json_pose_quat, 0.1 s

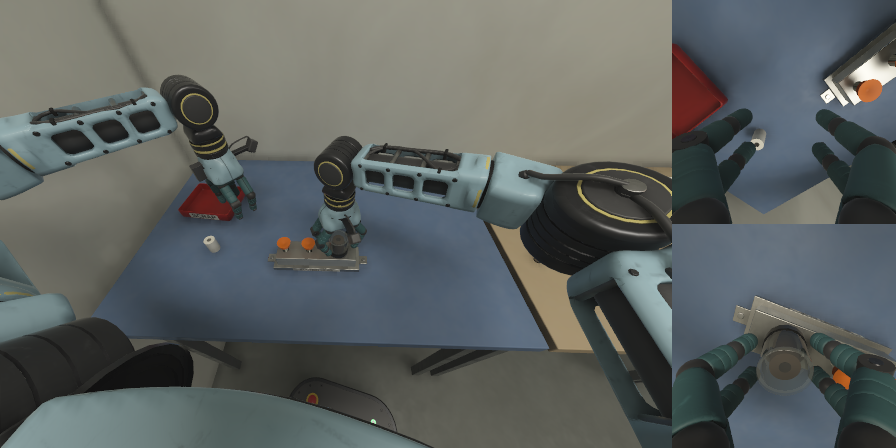R 431 101 83, 0 0 -100, -58 81 0, 47, tips 18 -32 131, 19 32 131, -19 32 131, -19 -32 131. L 431 351 150, 0 -1 -100, -46 -89 1, 58, tips 19 37 131, 19 -37 131, -19 -37 131, -19 37 131. Base. Camera 128 23 522, 62 17 -77, 27 -96 0
{"right": {"position": [0.431, 0.101, 0.083], "rotation": [0.001, 0.307, -0.952, 0.000], "gripper": 0.047, "thumb": [0.018, -0.032, 0.131], "index": [0.019, 0.032, 0.131], "middle": [-0.019, 0.032, 0.131], "ring": [-0.019, -0.032, 0.131]}, "left": {"position": [0.431, 0.351, 0.150], "rotation": [0.003, 0.971, -0.239, -0.001], "gripper": 0.058, "thumb": [0.019, 0.037, 0.131], "index": [0.019, -0.037, 0.131], "middle": [-0.019, -0.037, 0.131], "ring": [-0.019, 0.037, 0.131]}, "base": [0.000, 0.000, 0.000]}

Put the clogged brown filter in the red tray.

{"right": {"rotation": [0.001, 0.007, -1.000, 0.000], "gripper": 0.038, "thumb": [0.018, -0.027, 0.131], "index": [0.019, 0.027, 0.131], "middle": [-0.019, 0.027, 0.131], "ring": [-0.019, -0.027, 0.131]}, "left": {"position": [0.431, 0.351, 0.151]}}
